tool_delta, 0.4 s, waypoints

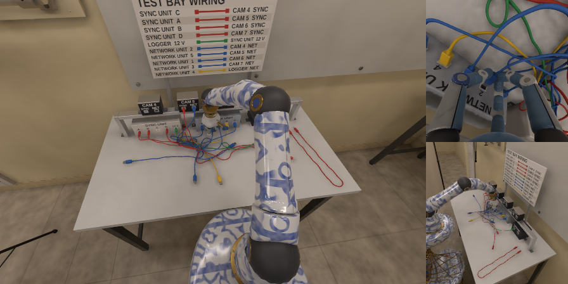R -8 670 642, 1 98 21, -95 8 -30, 8, tips 0 -17 147, 6 6 143, -6 8 145. Base. Head -8 50. Camera 1524, 0 77 64, 100 0 0

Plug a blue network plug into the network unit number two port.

R489501504500500500492t500516493i489491492m513488490 B500500500
